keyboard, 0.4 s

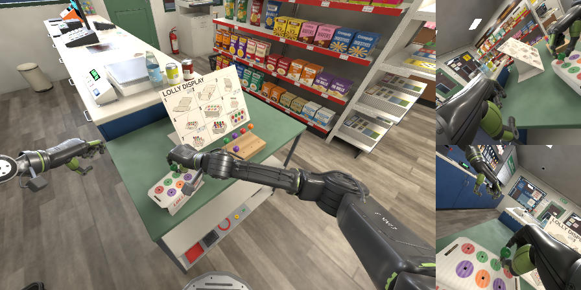R -153 494 368, -41 88 23, -71 -46 54, 10, tips 15 30 124, 15 65 125, 6 45 63, -10 43 56, -22 41 51. L -403 456 365, 18 93 33, -44 37 -82, 28, tips 16 -17 107, 16 -77 108, 6 -44 74, -10 -41 66, -22 -39 59. Base. Camera 1382, 0 72 69, 100 0 0

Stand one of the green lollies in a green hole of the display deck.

R> f13 x10
